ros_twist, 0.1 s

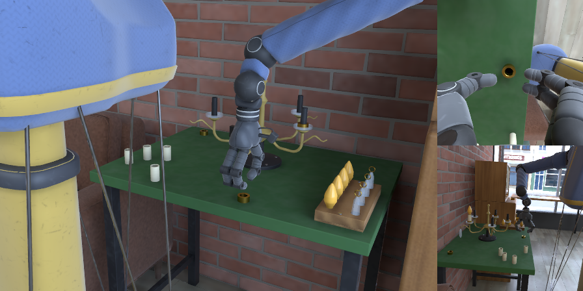R 413 -207 54, -1 0 -100, -100 0 1, 48, tips 0 -36 159, 15 34 160, -15 35 161. Base. Camera -544 -728 520, 80 51 -32, 54 -84 2

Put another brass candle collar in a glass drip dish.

twist: {linear: {x: 0.002, y: 0.000, z: -0.020}, angular: {x: 0.00, y: 0.00, z: 0.00}}
gripper: {position: 0.048}
thumb: {thumb_x: 0.000, thumb_y: 0.000, thumb_z: 0.000}
index: {index_x: 0.000, index_y: 0.000, index_z: 0.000}
middle: {middle_x: 0.000, middle_y: 0.000, middle_z: 0.000}
cmd_vel: {linear: {x: 0.000, y: 0.000}, angular: {z: 0.00}}
